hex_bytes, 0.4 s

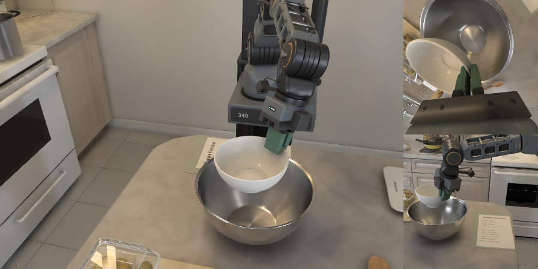R 142 455 641, -25 96 -16, 78 29 55, 6. Camera 659, -2 55 84, 100 3 0

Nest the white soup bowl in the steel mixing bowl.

80E83B8B97B17F7802FFF
